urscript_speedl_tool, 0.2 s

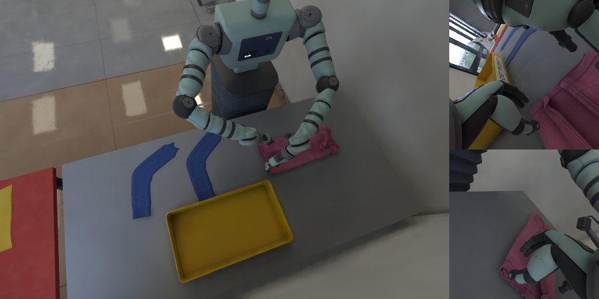R 235 952 437, 9 100 3, 96 -9 28, 38, tips 13 14 104, 18 65 105, 3 65 105. L 273 951 311, 13 98 -13, 92 -7 39, 37, tips 12 -14 105, 18 -64 105, 3 -64 106. Base. Camera 998, 4 92 39, 100 -4 0

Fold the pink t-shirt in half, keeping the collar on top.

speedl(in_tool([0.000, 0.000, 0.000, 0.00, 0.00, 0.00]), a=5) # right
rq_move(134) # right
set_thumb([0.000, 0.000, 0.000]) # right
set_index([0.000, 0.000, 0.000]) # right
set_middle([0.000, 0.000, 0.000]) # right
speedl(in_tool([0.000, 0.000, 0.000, 0.00, 0.00, 0.00]), a=5) # left
rq_move(137) # left
set_thumb([0.000, 0.000, 0.000]) # left
set_index([0.000, 0.000, 0.000]) # left
set_middle([0.000, 0.000, 0.000]) # left
set_base([0.000, 0.000, 0.00])
